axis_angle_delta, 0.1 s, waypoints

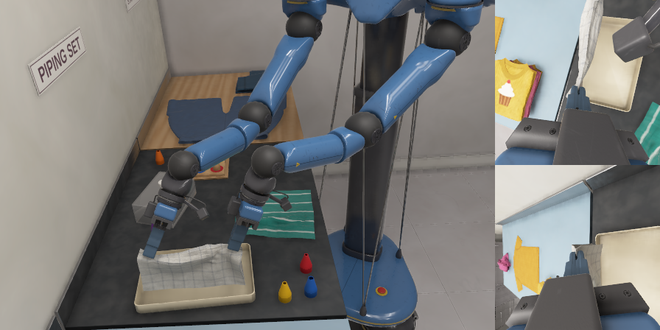R 858 -281 989, 66 -9 -74, -64 -58 -50, 2. L 747 -109 990, 41 -24 -88, -79 -58 -21, 2. Base. Camera 1372 336 1692, -72 -45 -53, -49 87 -6

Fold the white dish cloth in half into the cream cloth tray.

right position: -0.1 0.0 -0.9; rotation: -0.66 -0.67 0.34 0.1; gripper: 0.0
left position: -0.1 0.0 -0.9; rotation: 0.65 -0.32 -0.69 0.8; gripper: 0.2
base: 0.0 0.0 0.0
